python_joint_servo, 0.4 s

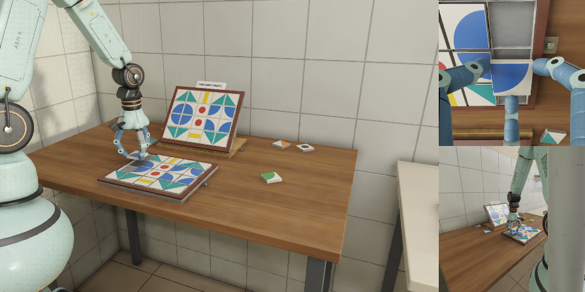R joints 17 10 131 6 30 -81, 314 -100 51, 0 0 -100, 50 86 0, 51, tips 0 -35 147, 29 17 146, -28 16 146. Torso joints 237. Base. Camera -488 -759 471, 85 38 -37, 41 -91 -1
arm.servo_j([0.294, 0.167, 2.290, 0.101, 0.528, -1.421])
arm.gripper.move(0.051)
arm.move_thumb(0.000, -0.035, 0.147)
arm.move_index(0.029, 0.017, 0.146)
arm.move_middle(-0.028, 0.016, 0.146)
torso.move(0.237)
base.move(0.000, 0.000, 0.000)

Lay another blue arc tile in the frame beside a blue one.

arm.servo_j([0.291, 0.182, 2.293, 0.097, 0.509, -1.412])
arm.gripper.move(0.036)
arm.move_thumb(0.000, -0.029, 0.145)
arm.move_index(0.024, 0.013, 0.144)
arm.move_middle(-0.023, 0.014, 0.145)
